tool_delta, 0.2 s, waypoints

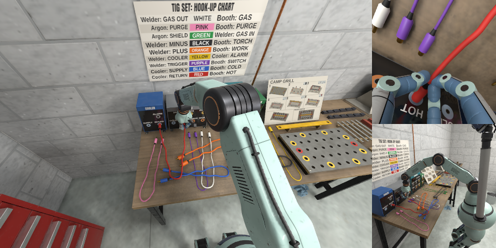R -16 617 568, -2 99 13, -99 0 -16, 1, tips 0 -14 146, 2 2 146, -7 4 142. Base. Head -8 46. Camera 685, 0 72 69, 100 0 0

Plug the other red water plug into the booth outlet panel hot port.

R502500499500500500499t500496499i511505499m492504503 B500500500
